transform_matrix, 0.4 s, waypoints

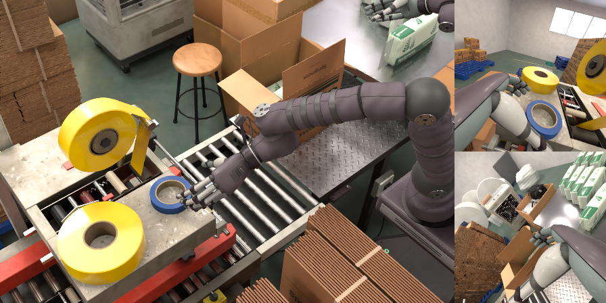R 543 -70 200, 54 75 -39, 66 -66 -36, 114, tips 15 -24 137, 21 109 141, 4 109 141, -13 110 136, -28 111 118. L 433 697 79, 66 42 -63, 47 -88 -11, 114, tips 15 24 137, 21 -109 141, 4 -109 140, -13 -110 136, -28 -111 118. Camera -317 1178 1157, 53 -42 -74, -62 -78 0
right matrix: 0.531 0.656 0.537 0.543 0.065 -0.663 0.746 -0.070 0.845 -0.361 -0.394 0.200; gripper: 0.114; thumb: 0.015 -0.024 0.137; index: 0.021 0.109 0.141; middle: 0.004 0.109 0.141; ring: -0.013 0.110 0.136; little: -0.028 0.111 0.118
left matrix: 0.594 0.466 0.656 0.433 0.222 -0.879 0.423 0.697 0.773 -0.106 -0.625 0.079; gripper: 0.114; thumb: 0.015 0.024 0.137; index: 0.021 -0.109 0.141; middle: 0.004 -0.109 0.140; ring: -0.013 -0.110 0.136; little: -0.028 -0.111 0.118

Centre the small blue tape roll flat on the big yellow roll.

right matrix: 0.530 0.657 0.537 0.542 0.064 -0.662 0.747 -0.070 0.846 -0.361 -0.393 0.201
left matrix: 0.631 0.492 0.600 0.478 0.265 -0.864 0.428 0.743 0.729 -0.111 -0.676 0.025; middle: 0.004 -0.109 0.141
